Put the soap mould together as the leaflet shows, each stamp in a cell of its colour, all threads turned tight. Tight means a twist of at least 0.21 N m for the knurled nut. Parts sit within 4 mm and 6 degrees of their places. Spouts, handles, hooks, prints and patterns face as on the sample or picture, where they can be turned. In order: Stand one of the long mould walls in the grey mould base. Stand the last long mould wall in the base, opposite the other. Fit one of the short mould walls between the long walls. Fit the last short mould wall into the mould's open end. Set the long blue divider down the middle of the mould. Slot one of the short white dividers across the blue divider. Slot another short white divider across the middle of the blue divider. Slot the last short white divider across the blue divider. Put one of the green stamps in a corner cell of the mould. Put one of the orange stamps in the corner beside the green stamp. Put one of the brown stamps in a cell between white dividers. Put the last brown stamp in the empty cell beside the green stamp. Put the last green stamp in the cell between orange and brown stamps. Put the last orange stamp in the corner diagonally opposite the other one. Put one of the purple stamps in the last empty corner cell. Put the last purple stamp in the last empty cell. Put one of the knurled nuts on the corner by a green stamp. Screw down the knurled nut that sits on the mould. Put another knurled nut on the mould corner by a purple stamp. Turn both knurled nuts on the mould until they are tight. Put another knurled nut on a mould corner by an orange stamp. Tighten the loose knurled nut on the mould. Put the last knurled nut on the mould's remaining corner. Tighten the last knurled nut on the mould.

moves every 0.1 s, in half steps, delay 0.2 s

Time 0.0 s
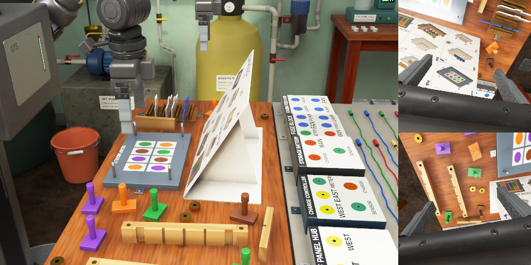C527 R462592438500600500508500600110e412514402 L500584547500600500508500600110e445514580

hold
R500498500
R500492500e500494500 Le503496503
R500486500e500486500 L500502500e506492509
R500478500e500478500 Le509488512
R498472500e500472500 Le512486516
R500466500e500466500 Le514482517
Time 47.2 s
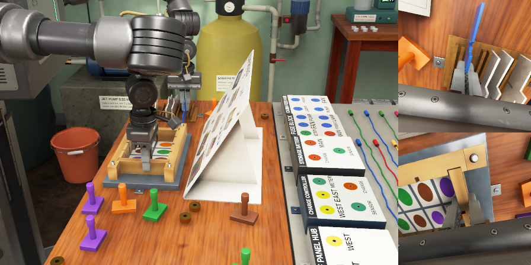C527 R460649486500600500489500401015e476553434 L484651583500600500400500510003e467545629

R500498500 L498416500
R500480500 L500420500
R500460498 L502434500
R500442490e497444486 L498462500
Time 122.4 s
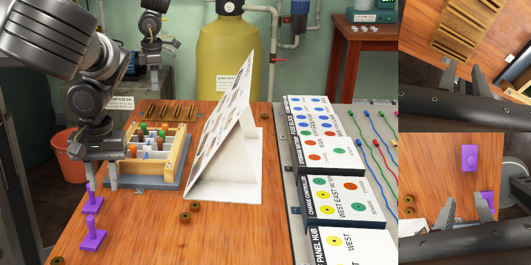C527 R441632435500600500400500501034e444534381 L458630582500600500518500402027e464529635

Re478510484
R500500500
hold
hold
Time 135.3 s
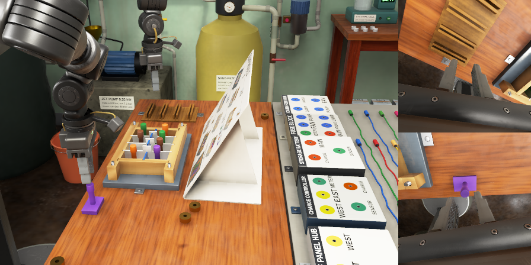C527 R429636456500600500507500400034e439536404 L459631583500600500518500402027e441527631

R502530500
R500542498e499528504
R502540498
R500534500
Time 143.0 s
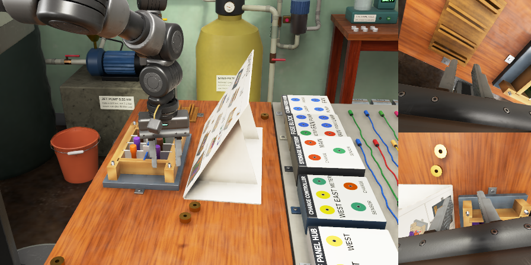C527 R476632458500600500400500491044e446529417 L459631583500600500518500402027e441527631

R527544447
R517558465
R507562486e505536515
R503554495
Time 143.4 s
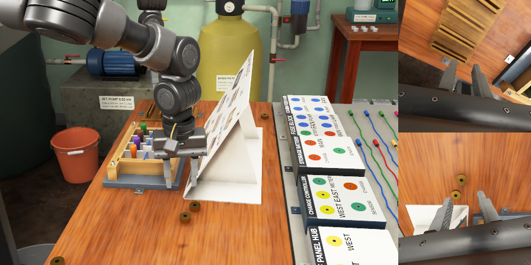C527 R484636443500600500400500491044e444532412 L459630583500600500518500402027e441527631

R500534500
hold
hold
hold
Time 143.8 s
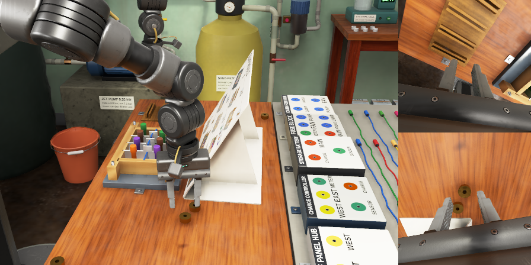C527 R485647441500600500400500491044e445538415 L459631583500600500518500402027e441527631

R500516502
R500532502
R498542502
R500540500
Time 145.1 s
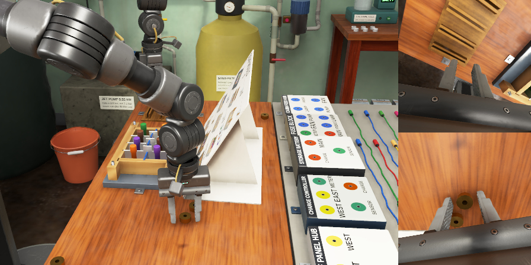C527 R485657441500600500400500491044e445546418 L459631583500600500518500402027e441527631

R498500500500500500470
hold
hold
hold
hold
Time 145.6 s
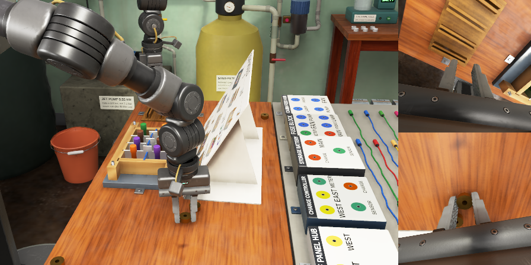C527 R485657441500600500400500491026e445546418 L459631583500600500518500402027e441527631

hold
R500478500500500500506
R500454500
R502428500
R498418502
R496414509
R492420520e500442490
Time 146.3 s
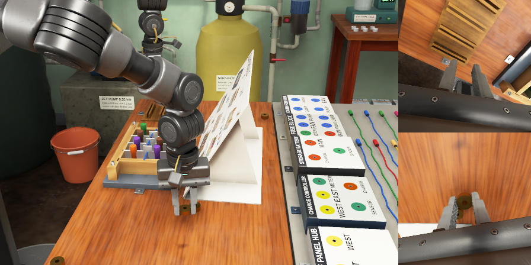C527 R485650441500600500400500491026e445541415 L459631583500600500518500402027e441527631

R483440541e505454503
R475458563e510470516
R465478588e515488531
R461490601e520498545
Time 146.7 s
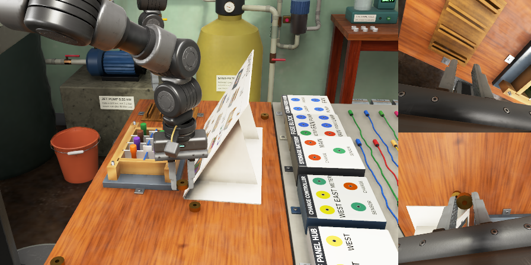C527 R484635444500600500400500491026e444530413 L459631583500600500518500402027e441527631

R455500611e525508556
R456500613e525508564
R455500611e524506570
R456500613
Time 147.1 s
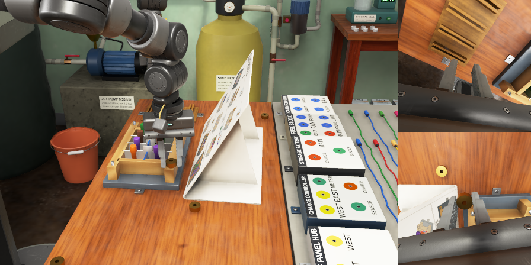C527 R477632463500600500400500491026e448529421 L459631583500600500518500402027e441527631

R453500611
R456500613
R455500611
R457500610
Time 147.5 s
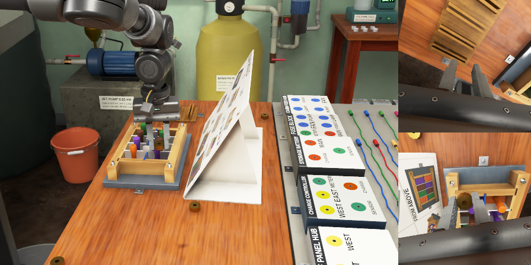C527 R468632485500600500400500491026e452531435 L459631583500600500518500402027e441527631

R455500611e504506600
R455500611
R455498611
R455500611
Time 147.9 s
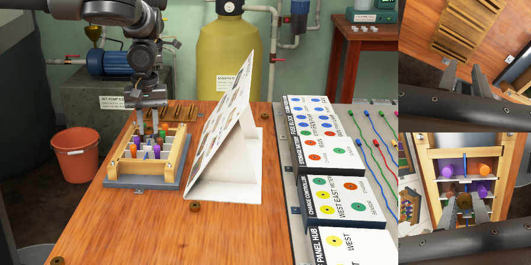C527 R459632506500600500400500491026e454534453 L459631583500600500518500402027e441527631

R457502608
R461506599
R467514581
R474522559
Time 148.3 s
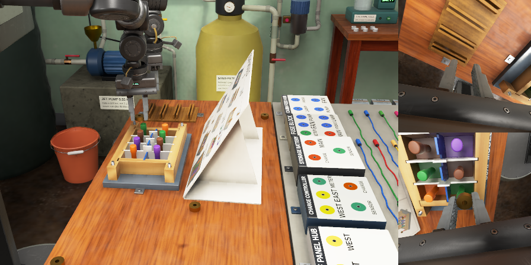C527 R451632528500600500400500491026e452536474 L459631583500600500518500402027e442527631

R485528534
R493530516e492516518
R499520504
hold
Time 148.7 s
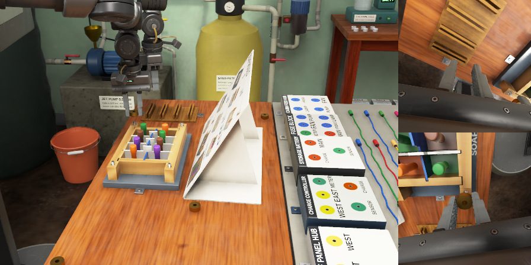C527 R445636541500600500400500491026e448540487 L459631583500600500518500402027e442527631

hold
hold
R500500498
hold
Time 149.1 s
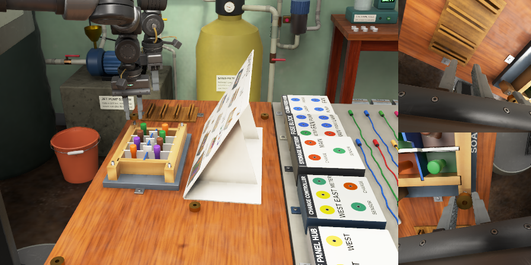C527 R445639542500600500400500491026e447541488 L459630583500600500518500402027e441527631

hold
R500500498
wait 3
R500504498500500500490
R500508498
R500512498
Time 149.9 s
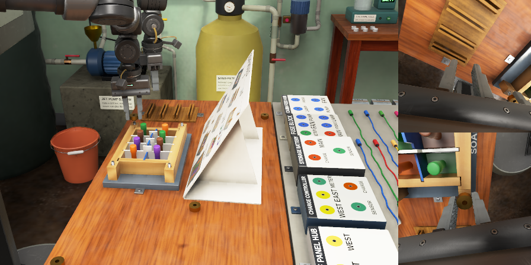C527 R445639541500600500400500491026e447542487 L459631583500600500518500402027e441527631

R500510500
hold
hold
hold
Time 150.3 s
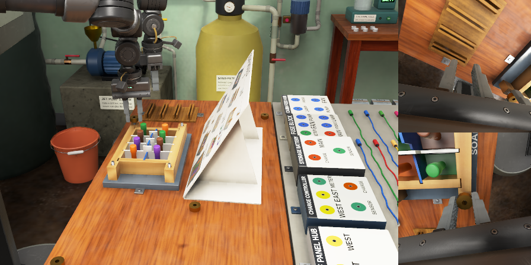C527 R445641541500600500400500491026e447543487 L459630583500600500518500402027e441527631

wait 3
R500502502
hold
R499502504
R496502501
hold
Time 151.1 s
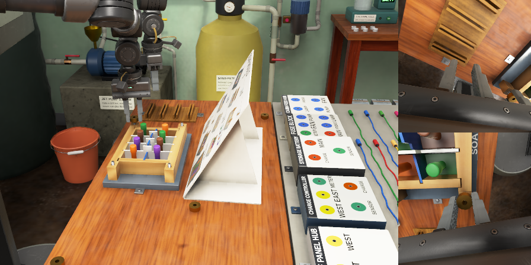C527 R445641541500600500400500491025e447543488 L459631583500600500518500402027e441527631

R499500496
hold
hold
R500500498
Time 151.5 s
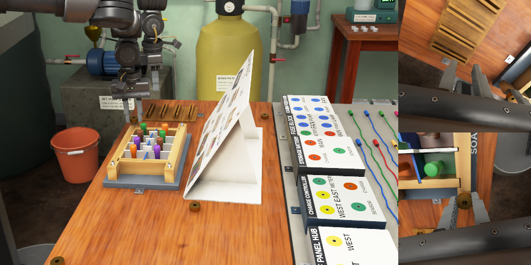C527 R445641541500600500400500491025e447543488 L459631583500600500518500402027e441527631

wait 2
R500500498500500500513 L496500491500484500517
L493502479500468500500
L491502467500452500500
R500496498 L488502464500442500500
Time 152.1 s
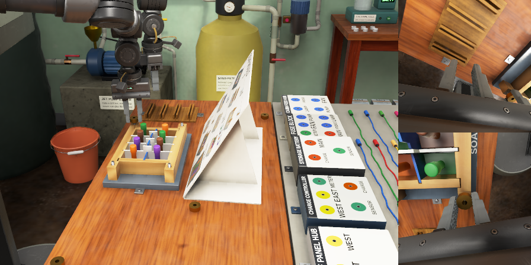C527 R445641541500600500400500491025e447543487 L459631582500600500521500402033e441527631

R502480498 L487502460500434500500
R503460495500496500500 L484504458500430500500
R511448483500490500500 L484504458500430500500e516510463
R518450463500482500500 L486504458500430500500
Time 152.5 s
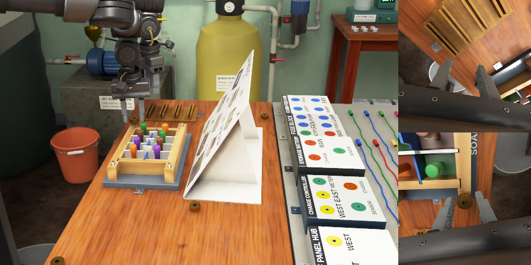C527 R445640541500600500400500491038e447542487 L456631576500600500555499417044e444530627

R531464438500470500500 L486504456500430500500
R541480417500460500500 L486504456500430502500
R550492403498452500500e518468418 L486502456500430502500
R552496396498448500500e515468414 L486502456500428500500
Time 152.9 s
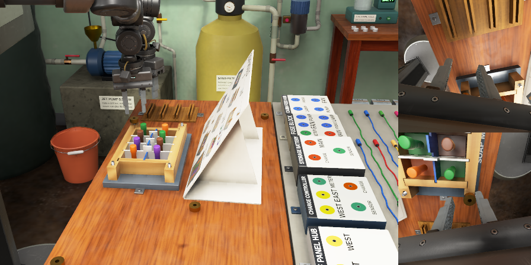C527 R448631535500600500402500480038e450535480 L454632568501600500587499451044e446533620

R553498392500448500500e510468408 L484504458500428500500
R553498392500448500500 L484504458500430500500
R553500392500446500500 L486504456500430500500
R554500393500446500500 L486504458500430500500e510508461
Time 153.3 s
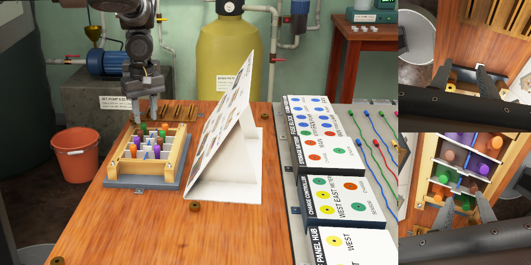C527 R458630515500600500414500449038e454529463 L451632559500600500600500497044e449536613

R554500393500446500500 L486504458500430500500e512492452
R554498393500448500500 L487502460500430500500e511490457
R554498393500446500500e489488425 L486502458500430500500
R553500392500446500500e487498425 L485504462500434500500
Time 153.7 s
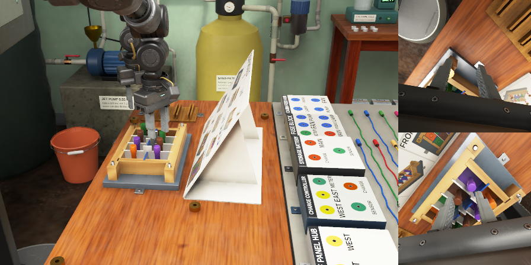C527 R469630494500600500438500421038e454524446 L448633551500600500590500543044e451538605

R554500393500446498500e485508432 L488504466500444500500
R554502393500448498500e484510438 L490502474500456500500
R551504398500450500500e485514444 L495502485500474500500
R549508407500454500500e488514458
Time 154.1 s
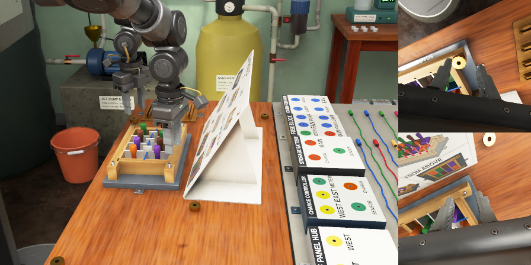C527 R480630473500600500470500405038e451523432 L446634543500600500564500577044e452539597

R537528426498462500500e495532477
R527544447498472498500e496550484
R516548472500484498500
R505550487500492500500
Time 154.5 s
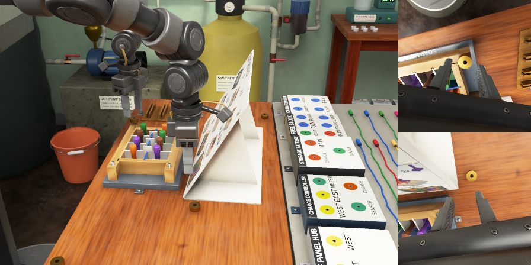C527 R489632454500600500500500400038e449527423 L445635541500600500554500584044e452541595

R502532498
hold
hold
hold
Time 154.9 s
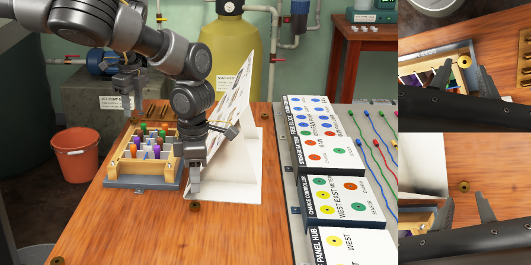C527 R491641450499600500508500400038e449535424 L445634541500600500554500584044e452540596

hold
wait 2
R498498502
hold
hold
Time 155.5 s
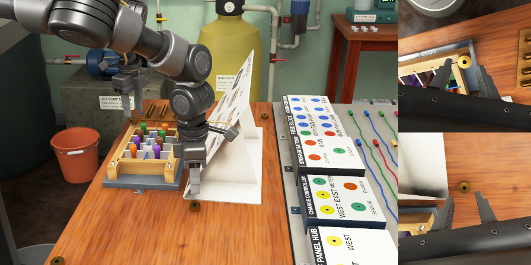C527 R491641451500600500508500400038e449535424 L445634541500600500554500584044e452541596

hold
R500516500 L500510500
R500536500 L500522500
R500554500 L500530500
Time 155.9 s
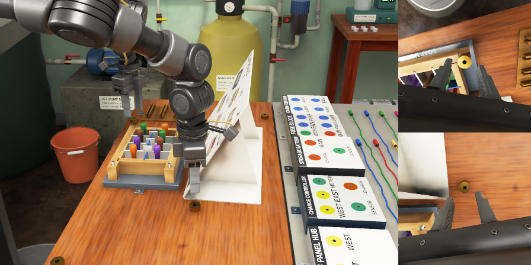C527 R491641451500600500508500400038e449535424 L445634541500600500554500584044e452541596

R500558500 L500528500
R500552500 L500524500
R500542500 L498518500498498500460
R500530500500500498500 L500510500498498500460
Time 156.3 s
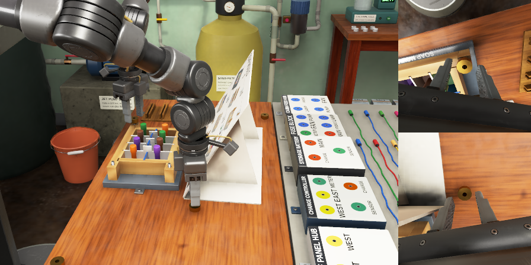C527 R491651451499600500508500400038e449542426 L445640541500600500554500584044e452544595

R500520500 L500504500500500500460
R500512500 L500500500500500500471
hold
L500500500500500500500
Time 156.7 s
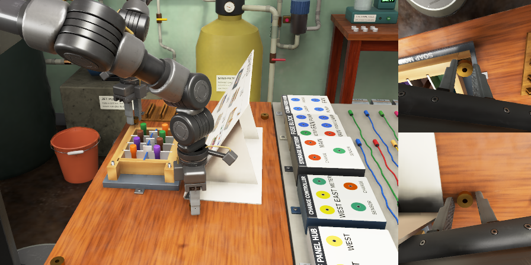C527 R491657451500600500508500400038e449547428 L445641541500600500554500584026e451546596

R500502500500500500462
hold
hold
hold
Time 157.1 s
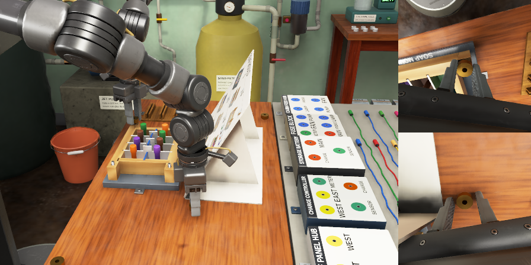C527 R491657451501600500508500400032e449547428 L445641541500600500554500584026e451546596

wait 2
R500480500498500502506
R500456500
R500428500500500500500
R498420498
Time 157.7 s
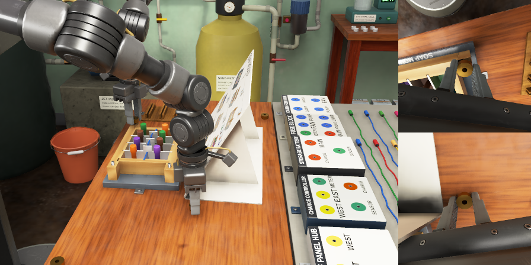C527 R491657451500600500508500400026e449547428 L445641541500600500554500584026e451546596

R495418495500492500500
R488430491500482502500
R480450482500466500500
R471468474500452500500
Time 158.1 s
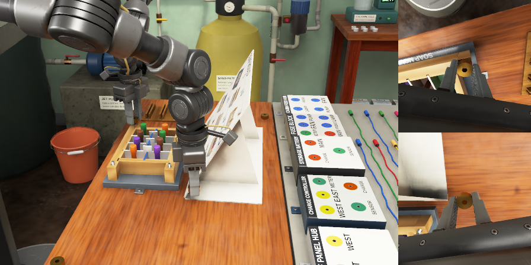C527 R491642450501600500510500400027e448536423 L445641541500600500554500584025e451546596

R464486467500440500500e479486451
R461494466500434502500e479494451
R463502472500432502500e481500459
R468500485500430500500e485498469
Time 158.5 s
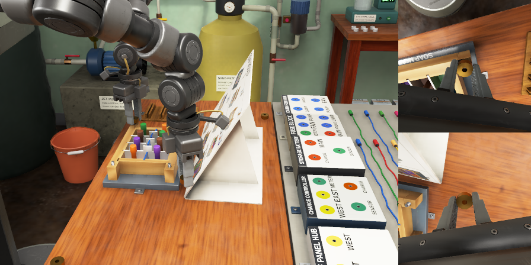C527 R486634446501600500539500408027e446529415 L445641541500600500554500584025e451546595

R475500508500430500500e493502487
R483500526500430500500e504498507
R491500543498430500500e517490529
R494498553498430500500e520496532
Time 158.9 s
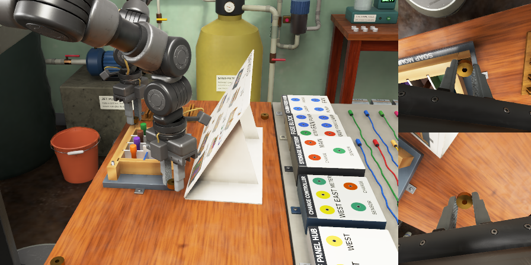C527 R479635443500600500576500436027e442529409 L445641541500600500554500584025e451546595

R494498557500430500500e515506531
R494500557500430500500e516506533
R494500557500430500500e519494541
R497500558500430500500e521488547
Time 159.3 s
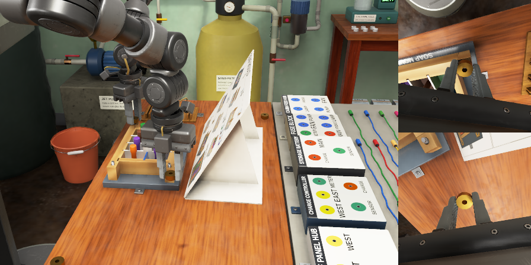C527 R478634452500600500597500477027e445528414 L445641541500600500554500584025e451546595

R497498558500430500500
R496500556500430500500
R494500555500430500500
R496500554500434500500
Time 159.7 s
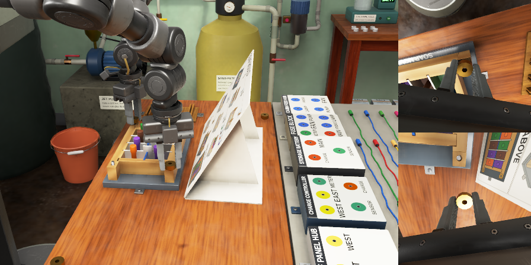C527 R477635463500600500597500525027e449527423 L445641541500600500555500584025e451546595

R495504548500440500500
R497510542500450500500
R498518529500464500500
R500520516500478500500
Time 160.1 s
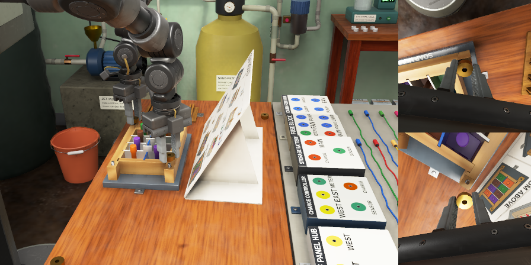C527 R476635473500600500576500565027e451526433 L445641541500600500555500584025e451546595

R499514506500490500500
R498506502
hold
hold
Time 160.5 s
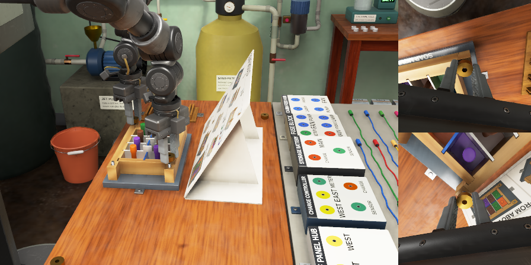C527 R475638477500600500563500577027e452527437 L445641541500600500555500584025e451546595

hold
R500504500500500502490
R500510500
R500514500500498502500
